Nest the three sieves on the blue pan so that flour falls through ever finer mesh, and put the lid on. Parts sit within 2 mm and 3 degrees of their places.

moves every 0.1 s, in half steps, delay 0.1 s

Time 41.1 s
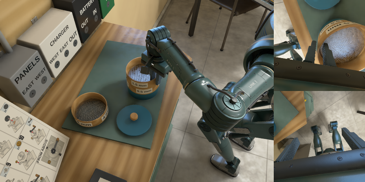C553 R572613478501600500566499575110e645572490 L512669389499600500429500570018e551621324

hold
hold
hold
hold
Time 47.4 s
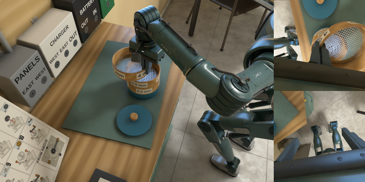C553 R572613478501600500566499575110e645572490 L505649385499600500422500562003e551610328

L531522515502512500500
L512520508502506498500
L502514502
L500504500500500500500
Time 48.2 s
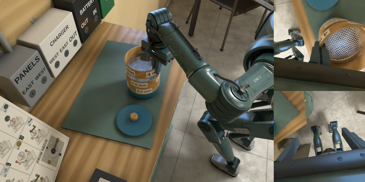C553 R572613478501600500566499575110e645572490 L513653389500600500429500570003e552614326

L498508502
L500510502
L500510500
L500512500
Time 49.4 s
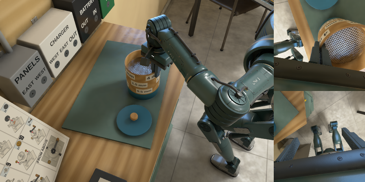C553 R572613478501600500566499575110e645572490 L512659389499600501429499570003e551616325

hold
hold
hold
hold
hold
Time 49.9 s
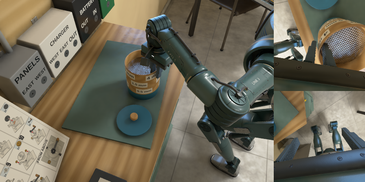C553 R572613478501600500566499575110e645572490 L512659389500600501429499571017e551617325

L500484500500500500513
L500466498500500500538
L496448492
L487444480
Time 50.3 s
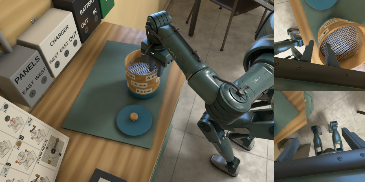C553 R572613478501600500566499575110e645572490 L512654389499600501429499570033e552615326

L470462457
L456490436
L449518426
L449534428
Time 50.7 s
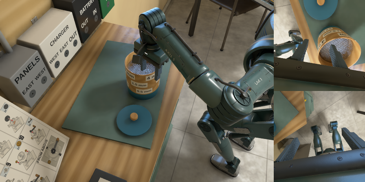C553 R572613478501600500566499575110e645572490 L505648379499600501429499570055e553615325

L454548434
L456558440
L462570447
L468574455
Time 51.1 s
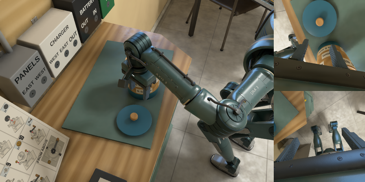C553 R572613478501600500566499575110e645572490 L495658365500600501429499570055e552626322

L479572471500500500500
L487562482
L494546492
L498532498
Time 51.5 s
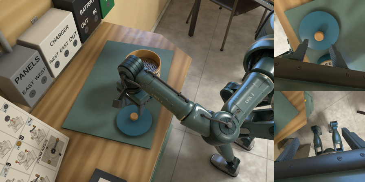C553 R572613478501600500566499575110e645572490 L491673359500600501429499570055e552640321

L500518500
hold
hold
hold
L498516498e502500498
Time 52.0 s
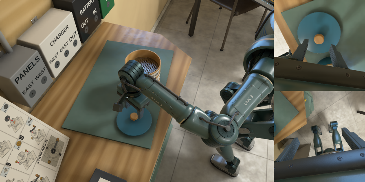C553 R572613478501600500566499575110e645572490 L491676359500600501429499570055e553644321

L496534494e504512498
L498548496
L500548500500500500460
L500538500500500500460
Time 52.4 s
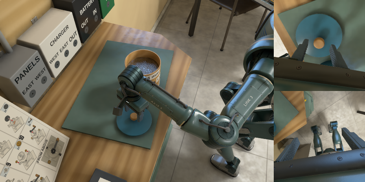C553 R572613478501600500566499575110e645572490 L490682358500600501429499570055e554646321

L500524500500500500460
L500512500500500500460
hold
hold
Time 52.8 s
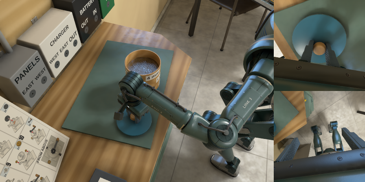C553 R572613478501600500566499575110e645572490 L491687358500600501429499570029e554649321

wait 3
L500488500
L500470500
L500444500
L500424500
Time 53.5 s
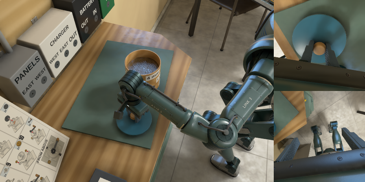C553 R572613478501600500566499575110e645572490 L491685358500600501429499570029e554648321

L500408498
L500400500
L502394504
L504396512498500500500
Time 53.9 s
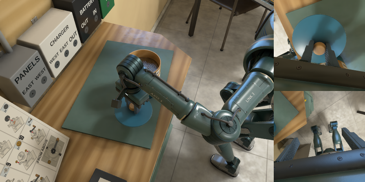C553 R572613478501600500566499575110e645572490 L491667358500600501429499570029e552636321

L507404530
L510412550
L515428570
L519446581
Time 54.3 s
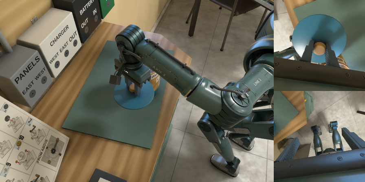C553 R572613478501600500566499575110e645572490 L492646364500600500429500570029e553614325

L519466591
L519480595
L519496595
L519508589
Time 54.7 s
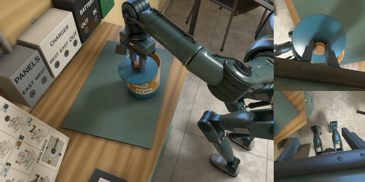C553 R572613478501600500566499575110e645572490 L496638383500600500429500571029e551601335

L515518574
L510522554
L507522530
L502520512
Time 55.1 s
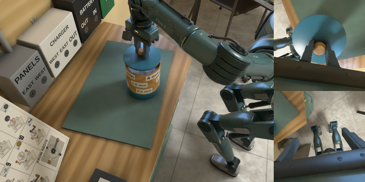C553 R572613478501600500566499575110e645572490 L500641399500600500429500571029e549596343

L500512502
hold
hold
hold
L500500500
